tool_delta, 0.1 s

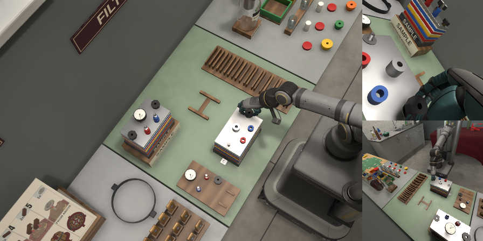R 145 1283 559, 0 100 0, -96 0 28, 24, tips 13 19 104, 18 57 105, 3 56 105. Base. Camera 2215, -8 92 39, 100 8 0

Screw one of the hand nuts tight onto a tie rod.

R500504501500500500486t500507499i500495499m500498500 B500500500
